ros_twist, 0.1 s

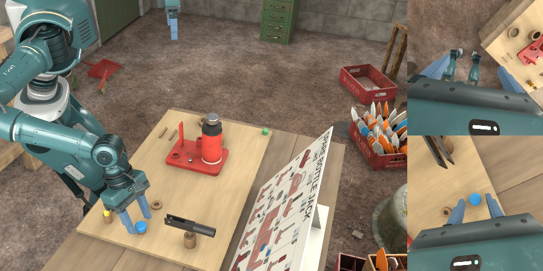R 252 -658 47, 23 -22 -95, -70 -71 0, 47. L 413 -54 287, 0 0 -100, 0 -100 0, 110. Base. Camera 296 -1338 828, 14 78 -61, 99 -17 0

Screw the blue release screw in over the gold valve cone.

right_twist: {linear: {x: 0.000, y: 0.000, z: -0.027}, angular: {x: 0.00, y: 0.00, z: 0.00}}
right_gripper: {position: 0.047}
left_twist: {linear: {x: 0.000, y: 0.000, z: 0.000}, angular: {x: 0.00, y: 0.00, z: 0.00}}
left_gripper: {position: 0.110}
cmd_vel: {linear: {x: 0.000, y: 0.000}, angular: {z: 0.00}}
